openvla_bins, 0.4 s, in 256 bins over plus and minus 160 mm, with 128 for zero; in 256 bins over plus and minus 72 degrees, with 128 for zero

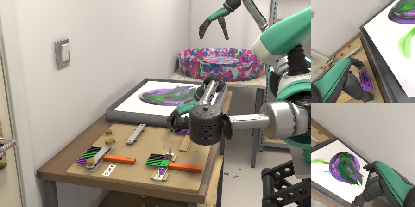R 271 -309 1670, 0 95 32, -96 -8 25, 96, tips 15 -12 123, 21 106 124, 4 106 125, -13 107 122, -28 104 102. L 113 98 1406, 0 95 32, 99 5 -15, 85, tips 15 3 124, 24 -97 125, 6 -96 125, -9 -40 66, -21 -39 60. Base. Camera 577, 0 -95 -32

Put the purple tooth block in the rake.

128 128 128 128 128 128 255 128 128 128 128 128 128 128 128 128 128 128 128 128 128 128 128 129 129 128 128 128 208 128 124 128 128 132 128 128 132 128 128 128 128 128 128 128 128 128 128
